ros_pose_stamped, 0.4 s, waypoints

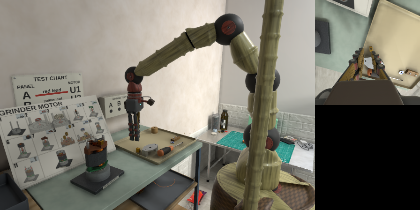R 475 294 96, -1 0 -100, 52 -85 -1, 23. Camera -244 781 440, 74 -64 -22, -65 -76 0
pose: {position: {x: 0.4746, y: 0.2938, z: 0.0965}, orientation: {x: -0.963, y: -0.270, z: 0.004, w: 0.001}}
gripper: {position: 0.0225}

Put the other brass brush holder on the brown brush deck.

pose: {position: {x: 0.4804, y: 0.2807, z: 0.0621}, orientation: {x: -0.962, y: -0.274, z: 0.002, w: -0.003}}
